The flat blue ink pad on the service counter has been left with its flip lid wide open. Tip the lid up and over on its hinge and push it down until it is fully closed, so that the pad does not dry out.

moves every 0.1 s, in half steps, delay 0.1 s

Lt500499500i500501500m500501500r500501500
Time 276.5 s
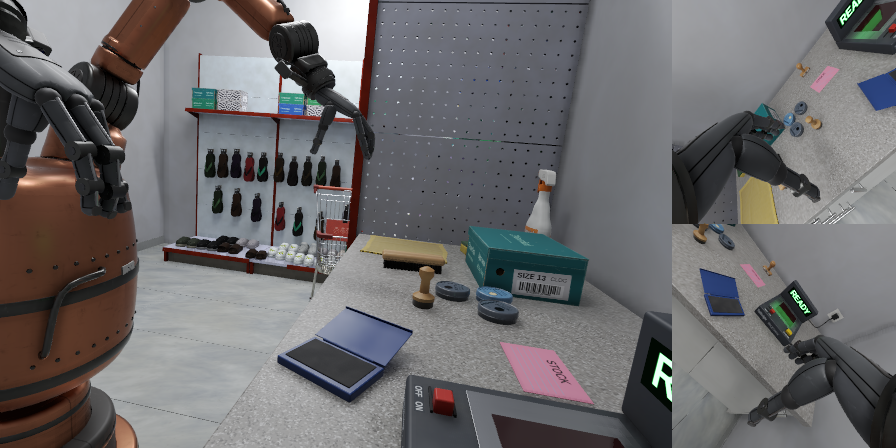C510 R449512323500600500598500482080t513490603i518589604m503590605r489590602e374410338 L502499430499600500402499518080t513510603i518411604m503411605r489410602e418413463

L503506487497494503500t500489501i500512501m500512500r500512500
L509518466494486510500t500488501i500514501r500512500
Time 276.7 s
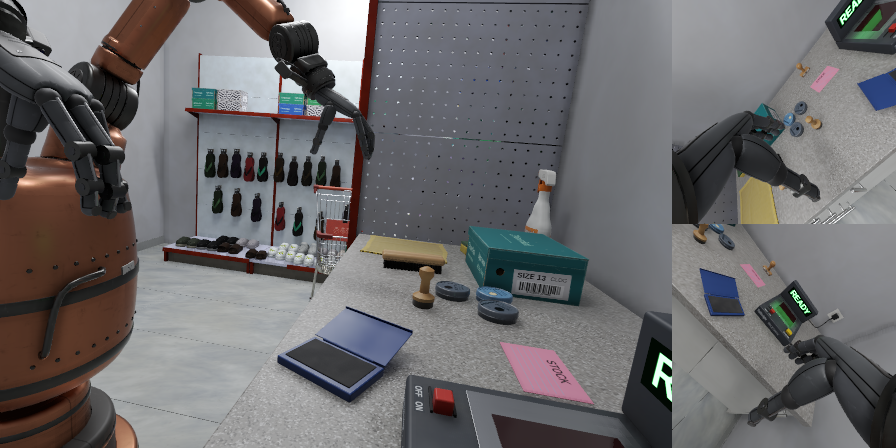C510 R449512323500600500598500482080t513490603i518589604m503590605r489590602e374410338 L502500429499600499401499516079t513507604i518415605m503414605r489414602e418414462

L516530448492480515500t500486500i500513500m500512500r500511500
L521540434490476517500t500488500i500511500m500512500r500512500
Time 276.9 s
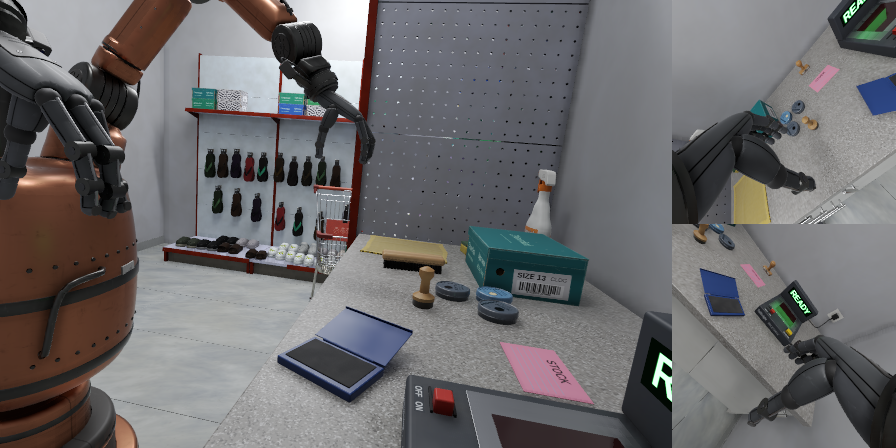C510 R449512323500600500598500482080t513490603i518589604m503590605r489590602e374410338 L503502425495600497401495511064t513500605i518424605m503421605r489421602e420415460

L519546428490474517500t500489500i500505500m500512500r500512500
L517548429490474517500t500494500i500505500m500505500r500505500
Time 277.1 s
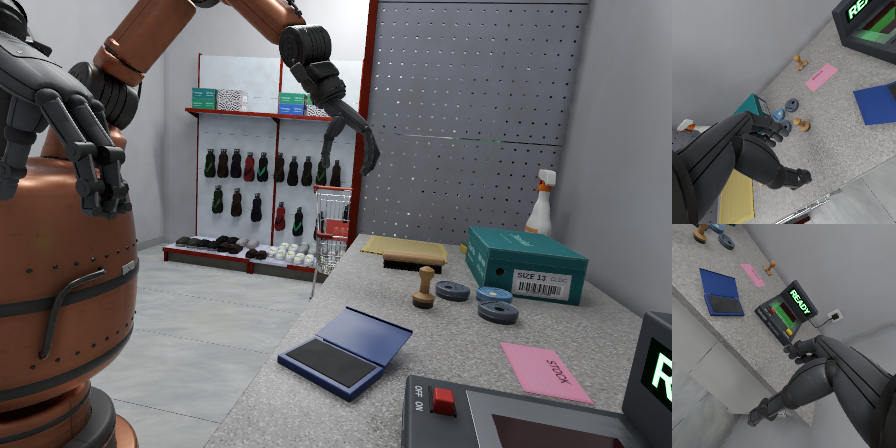C510 R450512323500600500598500482080t513490603i518589604m503590605r489590602e375410338 L506508415487599491401487500047t513491604i518431605m503431605r489430602e427421451

R498498501 L518552432490474517500t500499500i500501500r500504500
L519556434488474518500t500489499i500507499m500502499
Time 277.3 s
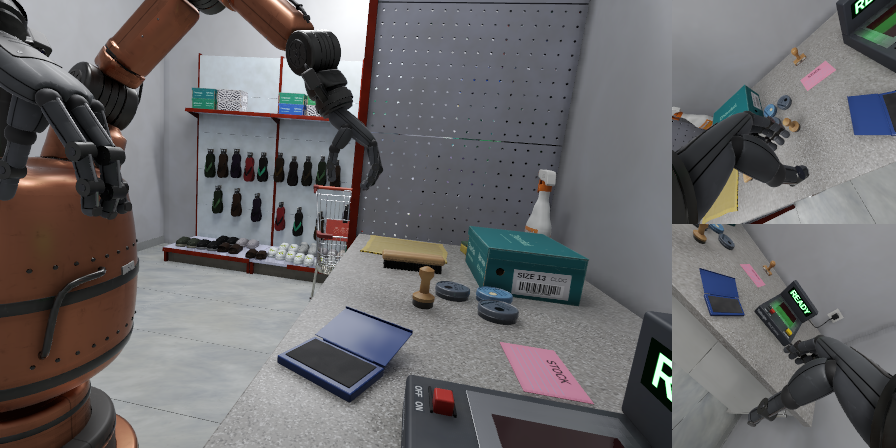C510 R449512323500600500598500482080t513490603i518589604m503590605r489590602e375410338 L507512409483598488402482493043t513488604i518432605m503432605r490432602e430424448

L518562439488474518500t500499500i500501500m500501500
L517564443488474518500t501485498i500509499m500506499
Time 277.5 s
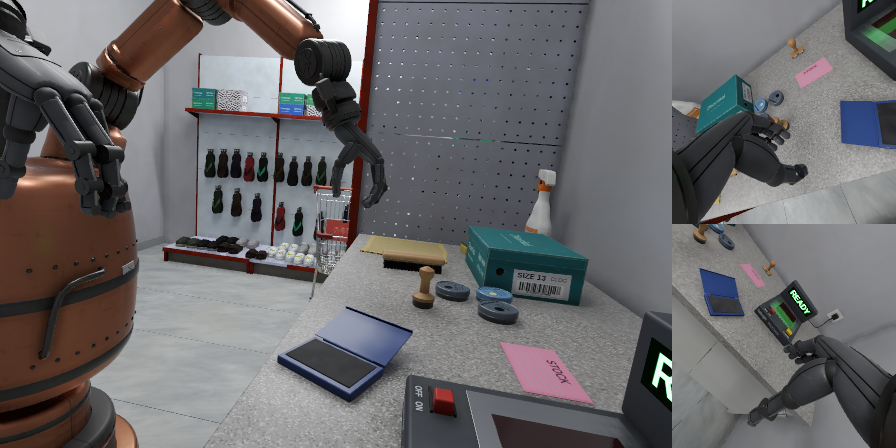C510 R449512323500600500598500482080t513490603i518589604m503590605r489590602e374410338 L509518402478596482405475484037t513484604i518435605m503433605r490434602e434430443

L514568448490474517500t500503500i500499500m500501500
L514570453490474517500
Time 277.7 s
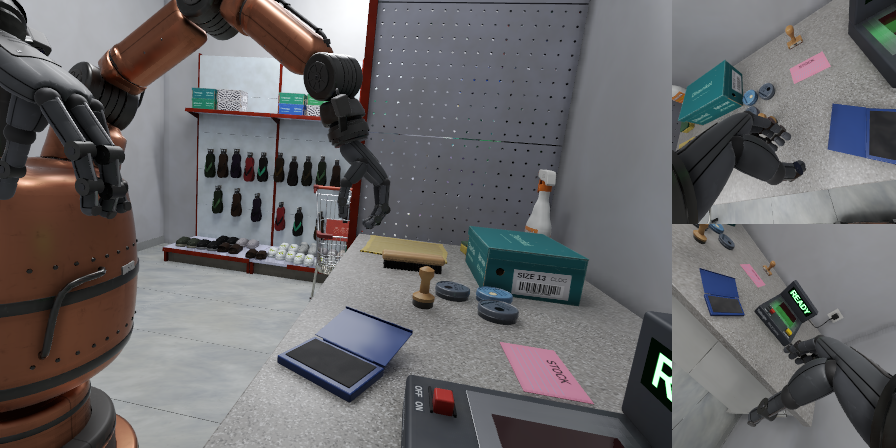C510 R449512323500600500598500482080t513490603i518589604m503590605r489590602e374410338 L511527395472593474410466474029t513479604i518438605m503436605r490434602e441442436

L511570457490476517500
L509568466488476518500
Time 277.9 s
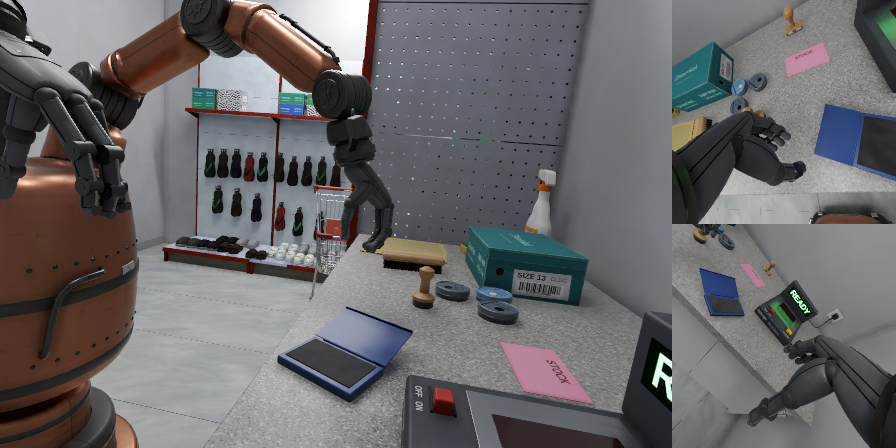C510 R449512323500600500598500482080t513490603i518589604m503590605r489590602e374410338 L512533390470590470414460469036t513484604i518435605m503435605r490434602e443446434

L508556477491478513500
L504540486494486508500
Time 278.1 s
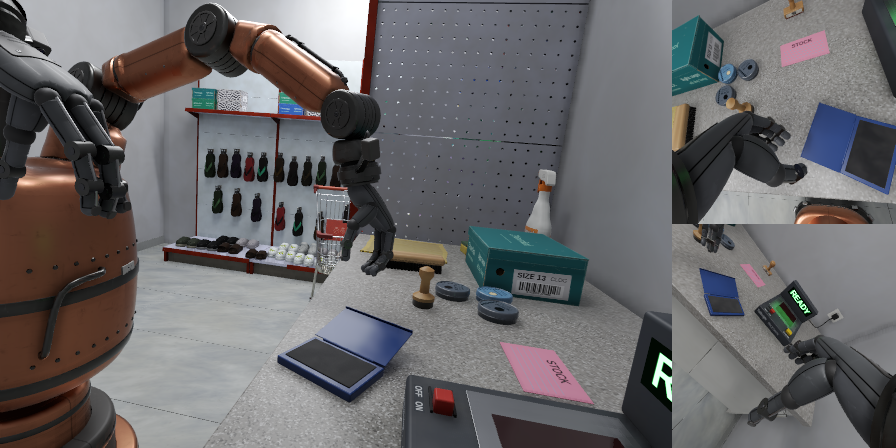C510 R449512323500600500598500482080t513490603i518589604m503590605r489590602e374410338 L514542386467586462421453462039t513486604i518435605m503435605r490434602e446459430

L502522491497494503500
L501510496498498501500
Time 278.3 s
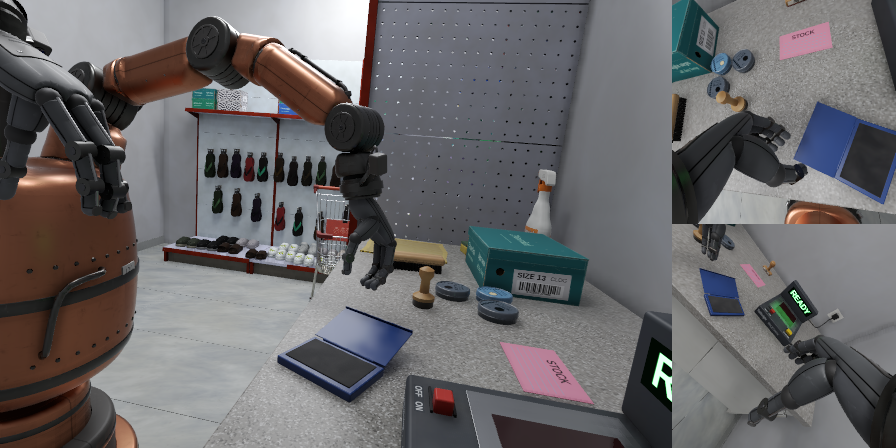C510 R449512323500600500598500482080t513490603i518589604m503590605r489590602e374410338 L514544385466585460423451460039t513486604i518435605m503434605r490434602e447462429

hold
hold
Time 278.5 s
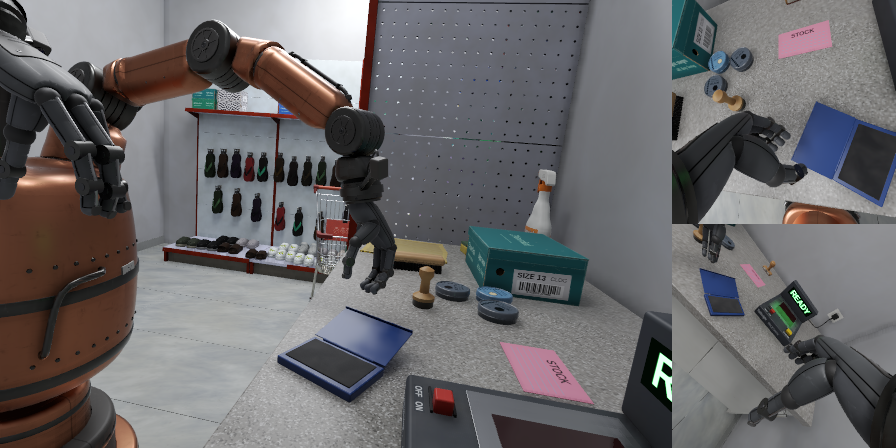C510 R449512323500600500598500482080t513490603i518589604m503590605r489590602e374410338 L514545385467585460423451460039t513486604i518435605m503434605r490434602e447462429

L500502500
L507516502
L511532503
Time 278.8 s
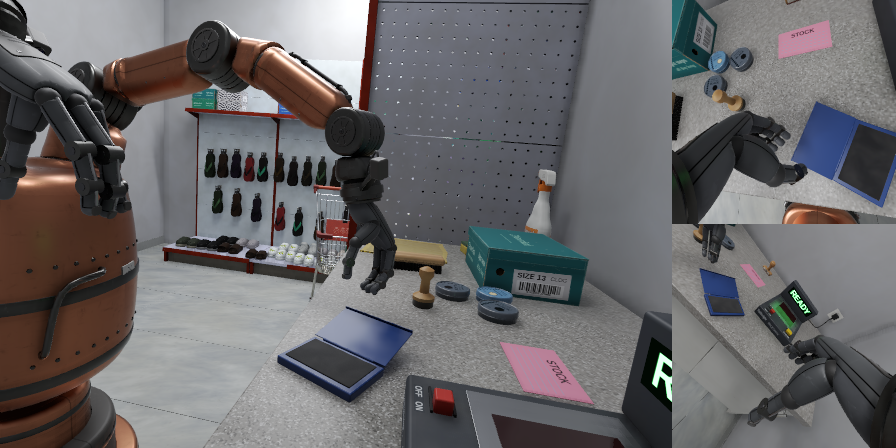C510 R449512323500600500598500482080t513490603i518589604m503590605r489590602e374410338 L514545385467585460423451460039t513486604i518435605m503434605r490434602e448464429

L506542498501500502500
L498544494
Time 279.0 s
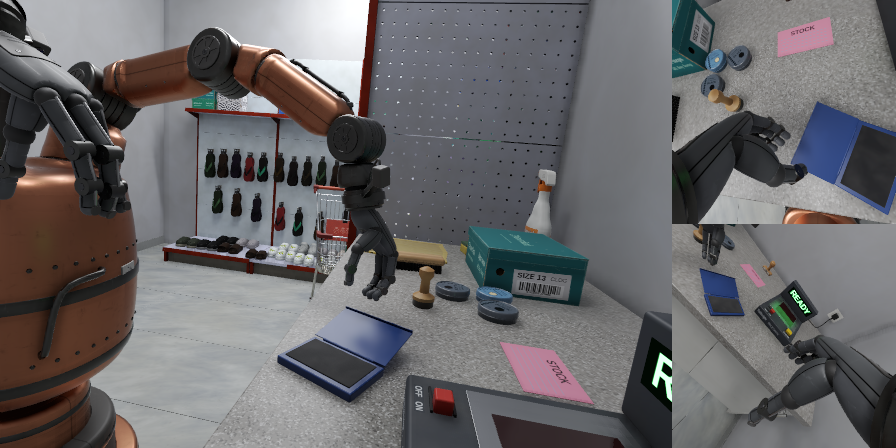C510 R449512323500600500598500482080t513490603i518589604m503590605r489590602e374410338 L515550385466585460423451460039t513486604i518435605m503434605r490434602e448469428

L490536486
L484524482
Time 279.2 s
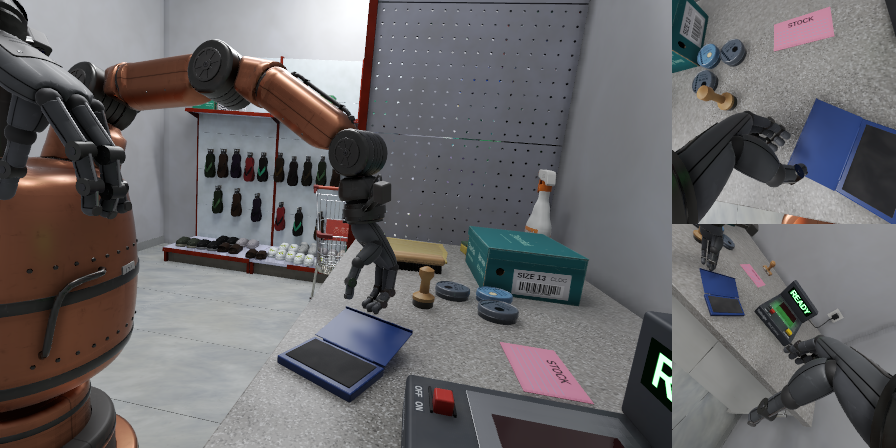C510 R449512323500600500598500482080t513490603i518589604m503590605r489590602e374410338 L515554384466585460423450460039t513486604i518435605m503434605r490434602e448472427

L481510476
L481500476
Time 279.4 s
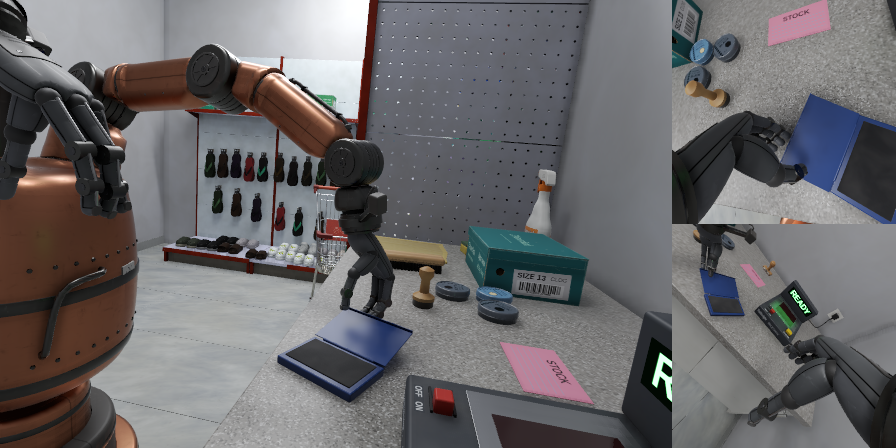C510 R449512323500600500598500482080t513490603i518589604m503590605r489590602e374410338 L513557382466585460423450460039t513486604i518435605m503434605r490434602e448472426

L484482482
L487466485
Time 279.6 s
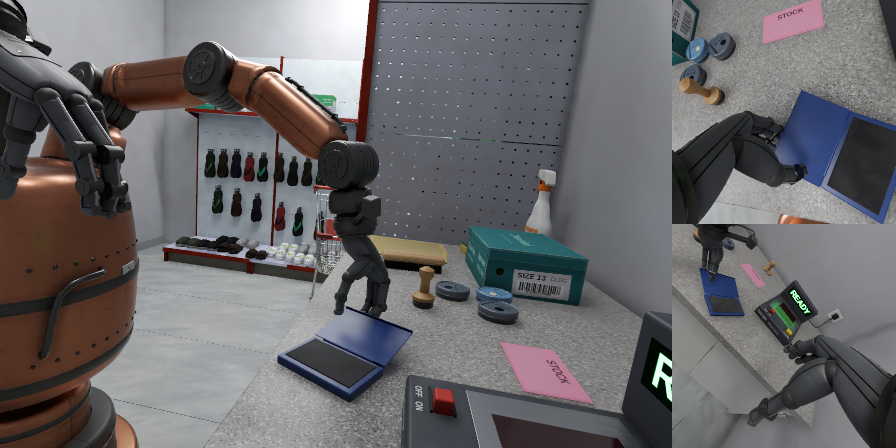C510 R449512323500600500598500482080t513490603i518589604m503590605r489590602e374410338 L511556380466585460423450460039t513486604i518434605m503434605r490434602e447470425

L487456483
L483454478501500498500
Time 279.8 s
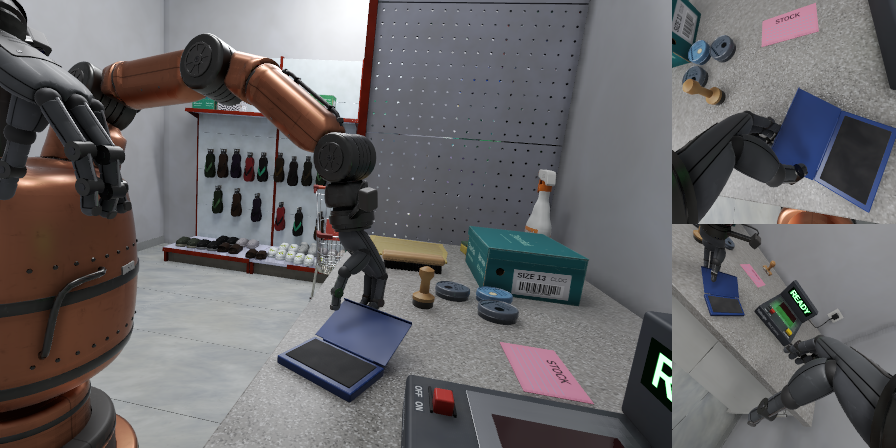C510 R449512323500600500598500482080t513490603i518589604m503590605r489590602e374410338 L510552378466585460423450460039t513486604i518434605m503434605r490434602e446466424

L477456469505498495500
L470462461506498492500
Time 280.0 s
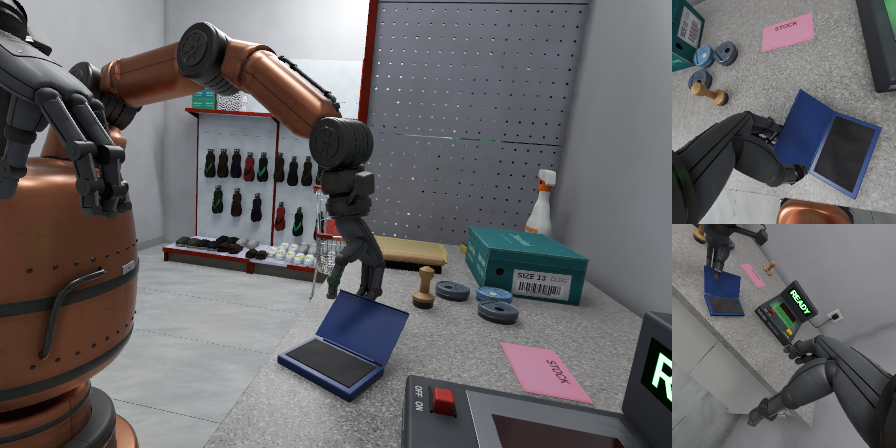C510 R449512323500600500598500482080t513490603i518589604m503590605r489590602e374410338 L508547375467586461422452459039t513486604i518434605m503434605r490434602e443462422

L464474452509498487500
L464488448510496483500
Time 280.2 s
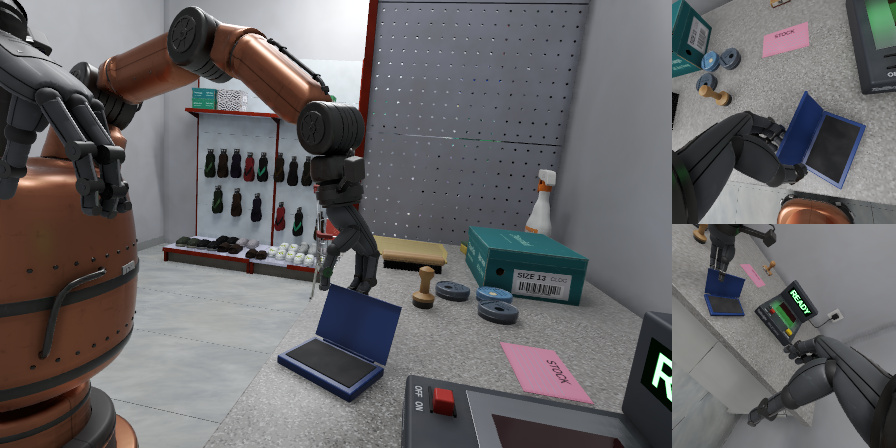C510 R449512323500600500598500482080t513490603i518589604m503590605r489590602e374410338 L505543371471588463421456457039t513486604i518434605m503434605r490434602e439458417

L462504446512496482500
L462516446512496482500
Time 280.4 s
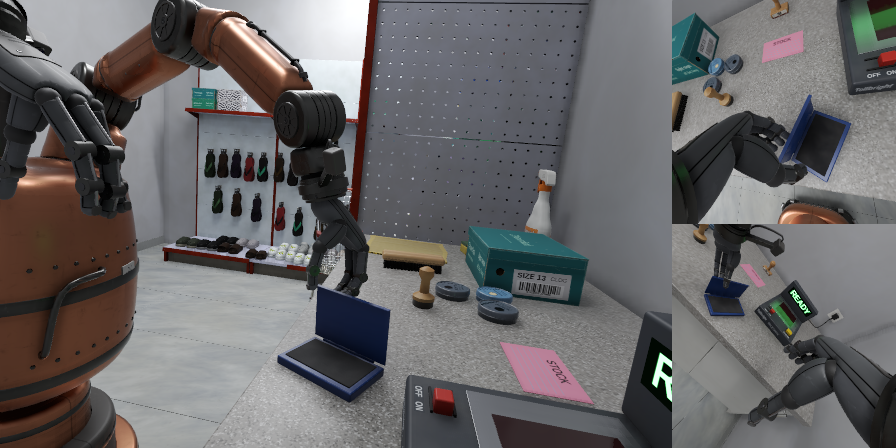C510 R449512323500600500598500482080t513490603i518589604m503590605r489590602e374410338 L501543365478591466419463455039t513486604i518434605m503434605r490434602e434456410

L466528452512496482500
L472538458512496482500
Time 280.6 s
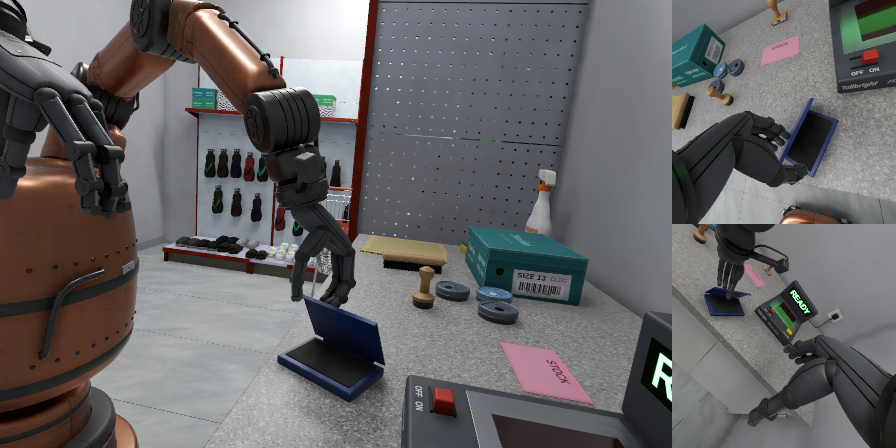C510 R449512323500600500598500482080t513490603i518589604m503590605r489590602e374410338 L498544361482593469418469452039t513486604i518434605m503434605r490434602e432457407

L479544471512496482500
L486544481510496485500
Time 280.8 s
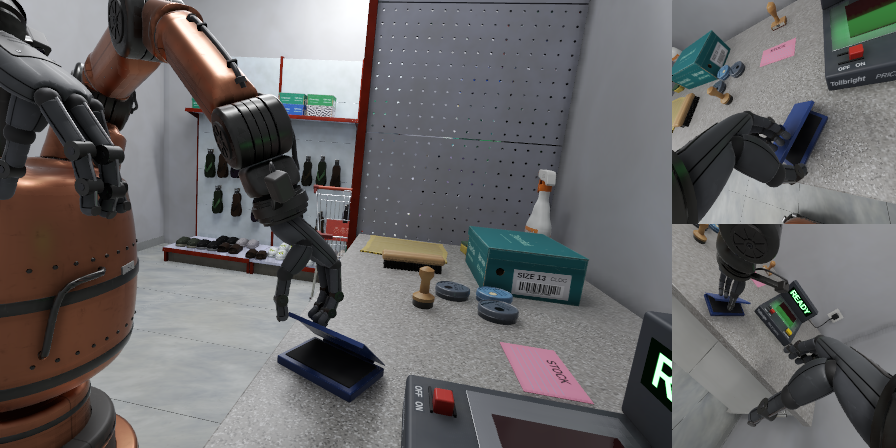C510 R449512323500600500598500482080t513490603i518589604m503590605r489590602e374410338 L495550355491596474416478450039t513486604i518434605m503434605r490434602e425463398

L493540490506498490500
L497534497503500495500
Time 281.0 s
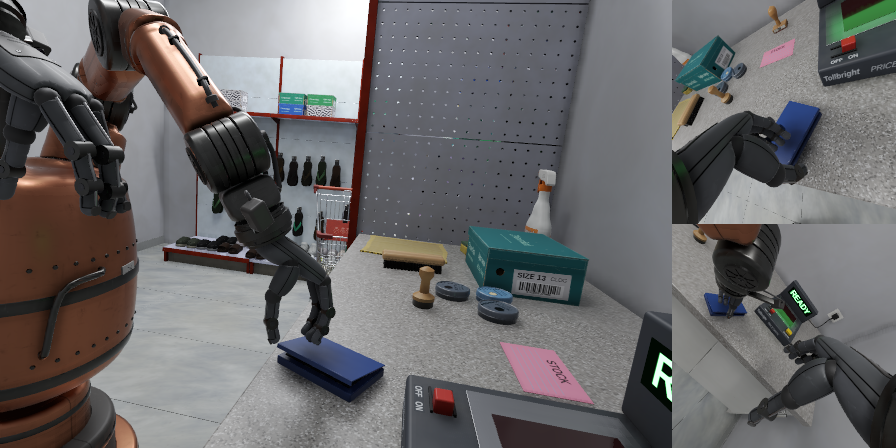C510 R449512323500600500598500482080t513490603i518589604m503590605r489590602e374410338 L494555354496597477416484448039t513486604i518434605m503434605r490434602e423468395

L500528500501500498500
L498524501
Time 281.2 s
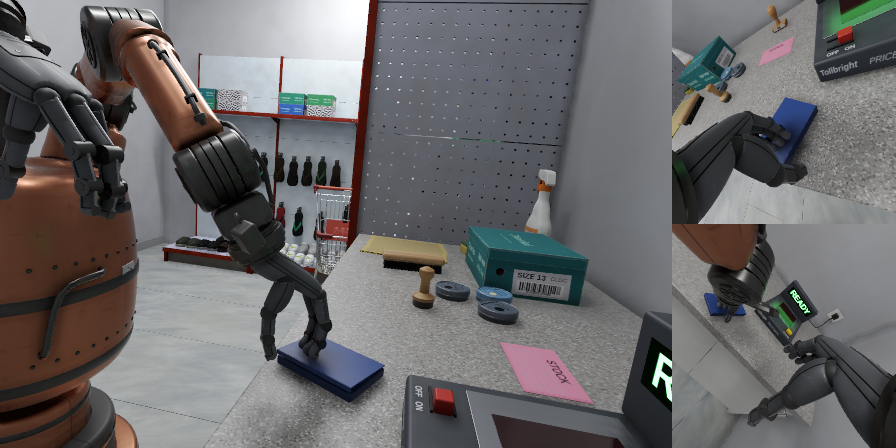C510 R449512323500600500598500482080t513490603i518589604m503590605r489590602e374410338 L494557353498598478416486448038t513486604i518434605m503435604r490435602e423470395

L498520501m500499501
L498520499r500498501
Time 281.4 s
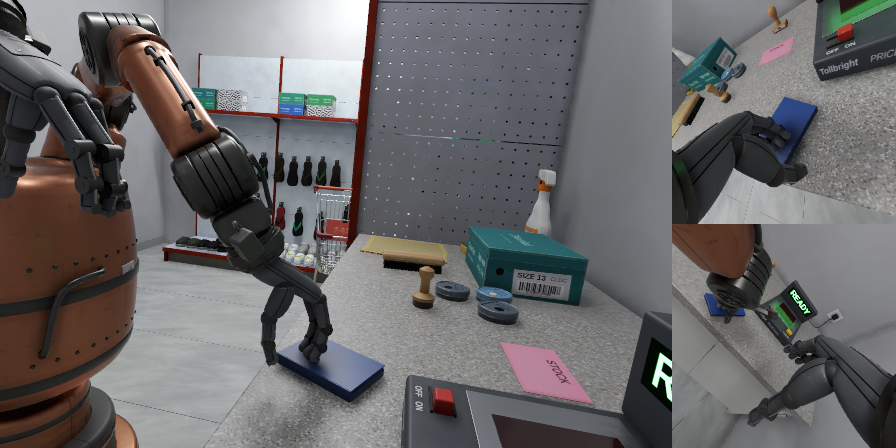C510 R449512323500600500598500482080t513490603i518589604m503590605r489590602e374410338 L494558354499598478416488448038t513486604i518434605m504436604r490436601e423471394

Lm500497502
Lr500497501
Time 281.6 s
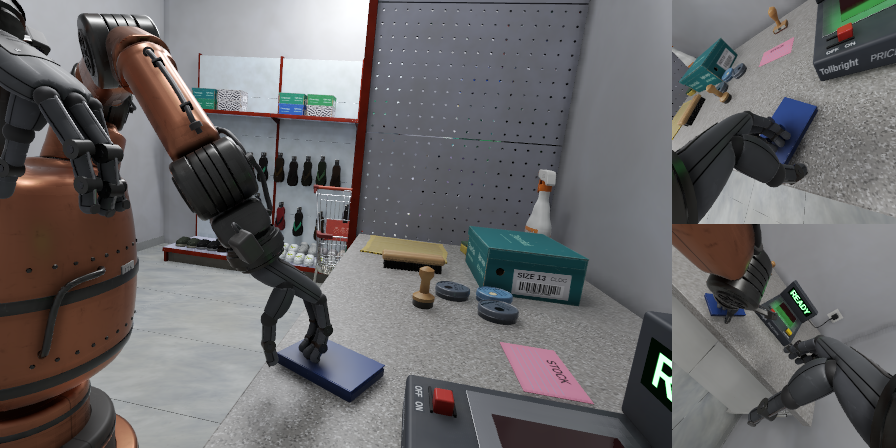C510 R449512323500600500598500482080t513490603i518589604m503590605r489590602e374410338 L494558354499598479416488448038t513486604i518434605m504437604r490436601e423471394

L496516499r500496502
L496500499m500496503
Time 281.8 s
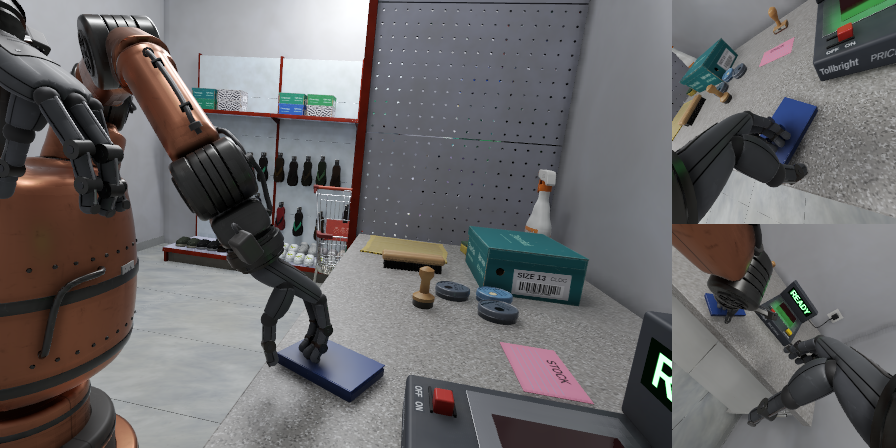C510 R449512323500600500598500482080t513490603i518589604m503590605r489590602e374410338 L494558354499598479416488447038t513486604i518434605m504436604r490436601e423471394

L496478501t500507500i500494500m499489502r500489501
L499448502t500519500i500482500m499475500r500477499e505454511
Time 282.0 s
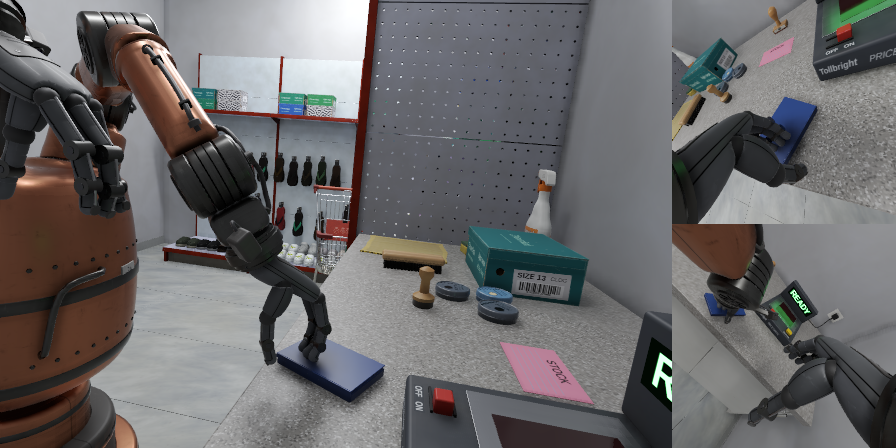C510 R449512323500600500598500482080t513490603i518589604m503590605r489590602e374410338 L494556353498598479416487447043t513488604i518433605m503432606r490431603e422469394

L498422507t500523499i500478500m500476499r500480499
L492408515m500486499r500489499
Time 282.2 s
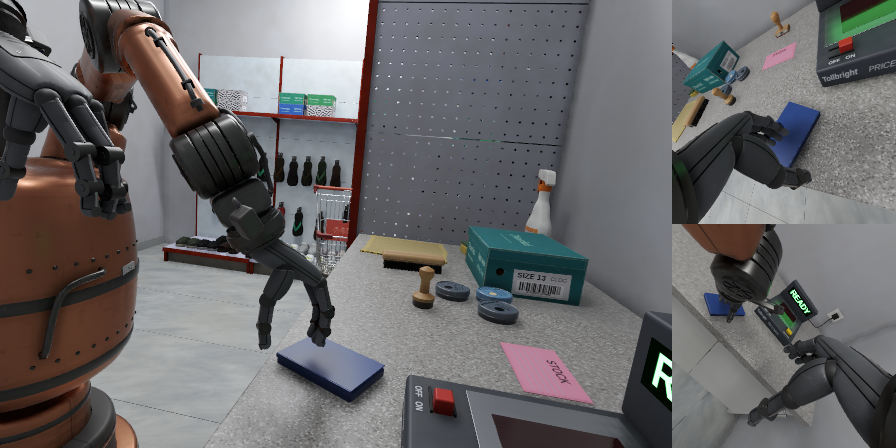C510 R449512323500600500598500482080t513490603i518589604m503590605r489590602e374410338 L494548354498598478416487447074t513503605i518418605m503413606r490415602e422462396

L486402523r500495500
L480406539i500498500m500501500
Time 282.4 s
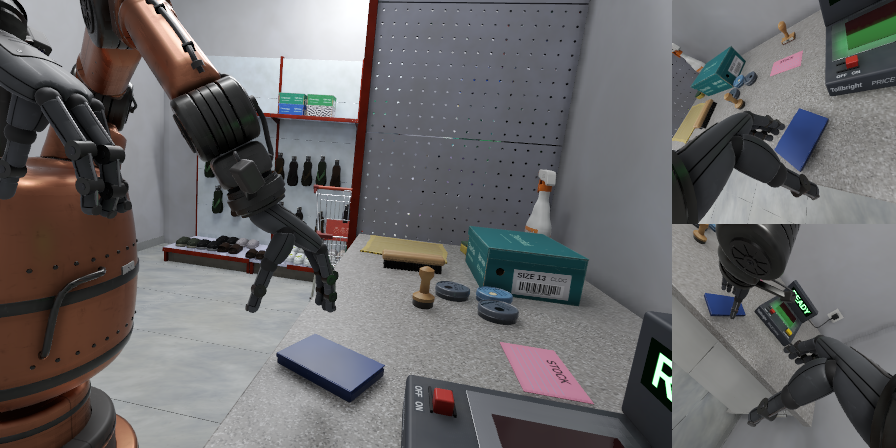C510 R449512323500600500598500482080t513490603i518589604m503590605r489590602e374410338 L492538356498597478416486448080t513510603i518412604m503410606r490411602e420452398

L477420550
L479438552
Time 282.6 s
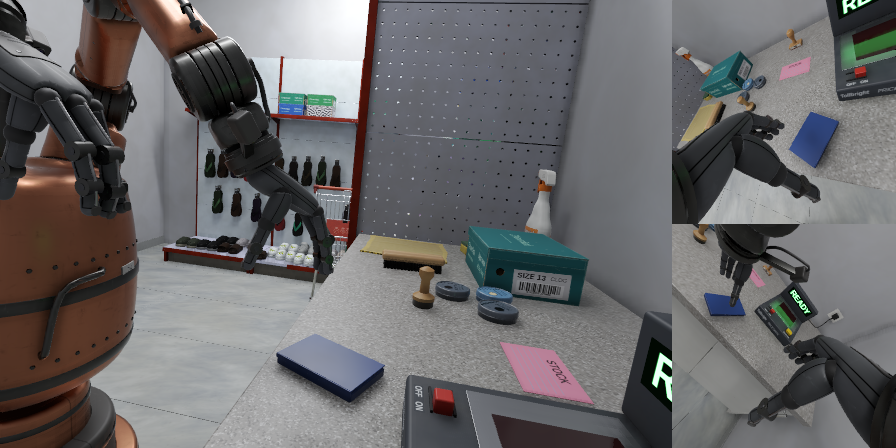C510 R449512323500600500598500482080t513490603i518589604m503590605r489590602e374410338 L490531360498597478416486448080t513511603i518411604m503410606r490410602e418446400

L483458544
L491478527
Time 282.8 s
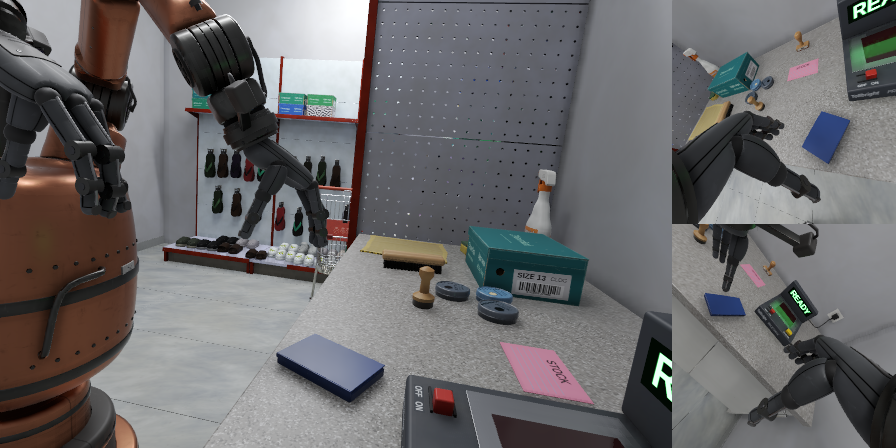C510 R449512323500600500598500482080t513490603i518589604m503590605r489590602e374410338 L488525366498597477416486448080t513511603i518411604m503410606r490410602e416438404

hold
hold
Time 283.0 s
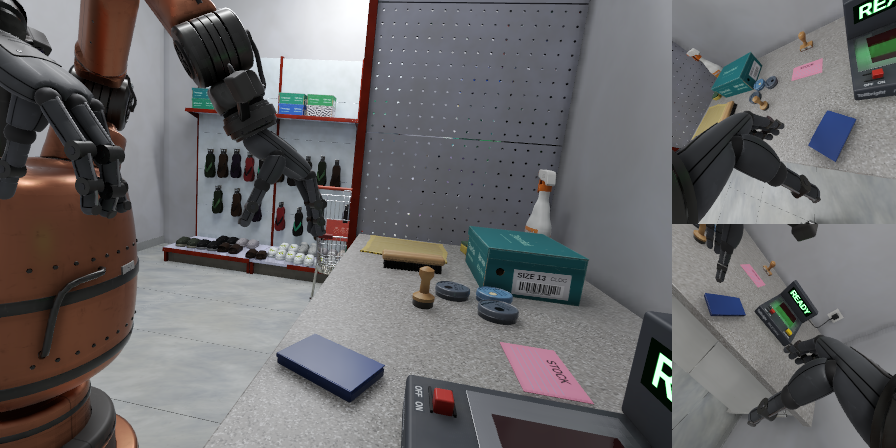C510 R449512323500600500598500482080t513490603i518589604m503590605r489590602e374410338 L487523368498597478416486448080t513511603i518411604m503411606r490410602e414434406

hold
hold
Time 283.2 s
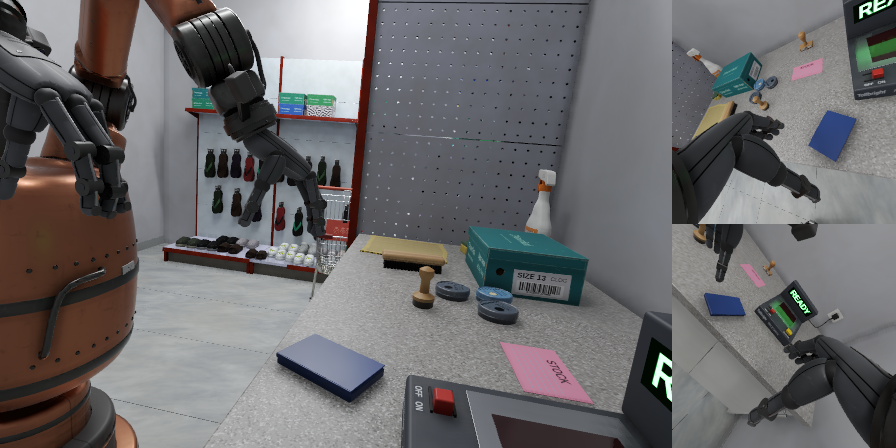C510 R449512323500600500598500482080t513490603i518589604m503590605r489590602e374410338 L487523368498597478416486448080t513511603i518411604m503411606r490410602e414434406

hold
hold
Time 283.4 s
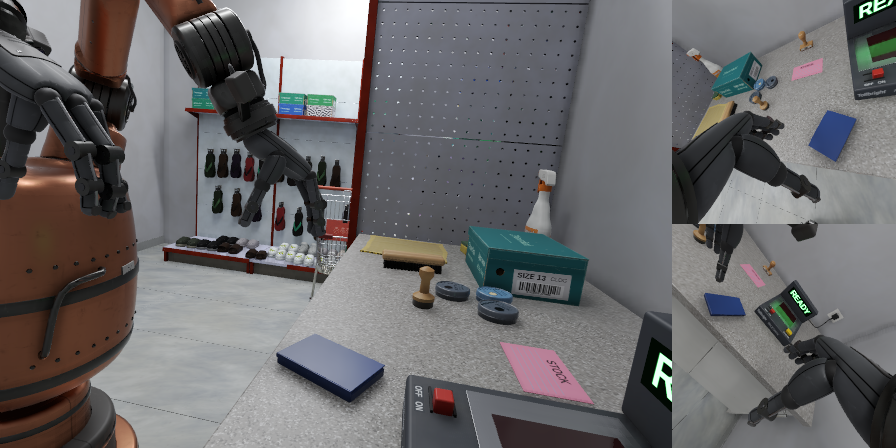C510 R449512323500600500598500482080t513490603i518589604m503590605r489590602e374410338 L487523368498597478416486448080t513511603i518411604m503411606r490410602e414434406

hold
hold
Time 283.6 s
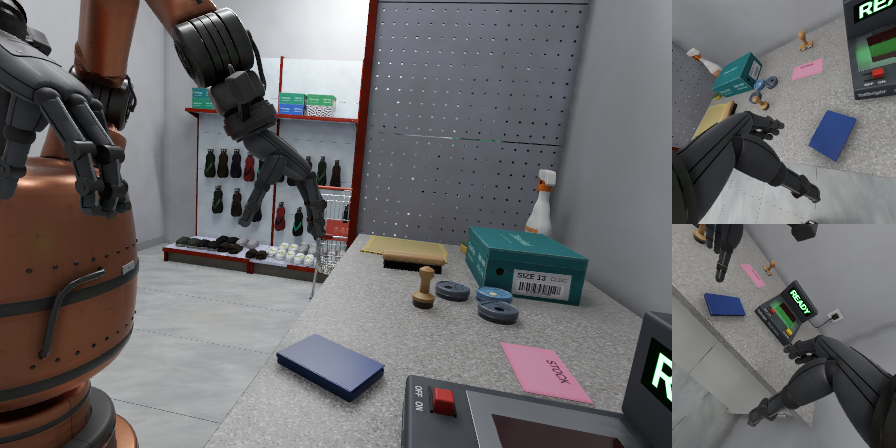C510 R449512323500600500598500482080t513490603i518589604m503590605r489590602e374410338 L487523368498597478416486448080t513511603i518411604m503411606r490410602e414434406

hold
hold
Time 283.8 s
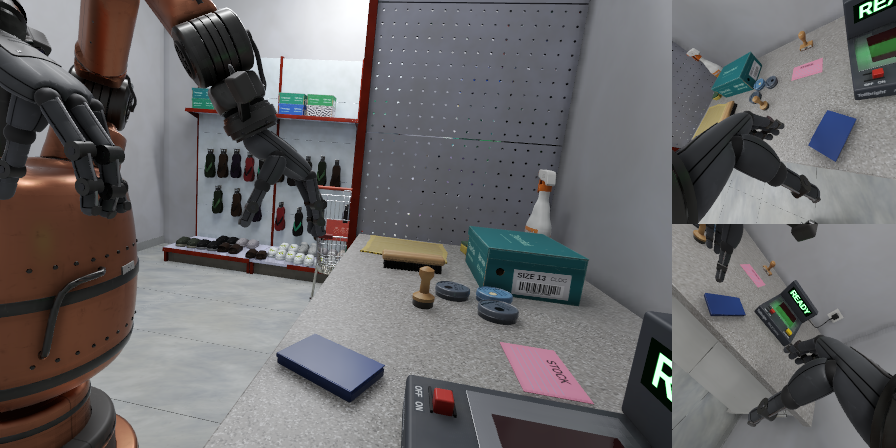C510 R449512323500600500598500482080t513490603i518589604m503590605r489590602e374410338 L487523368498597478416486448080t513511603i518411604m503411606r490410602e414434406

done
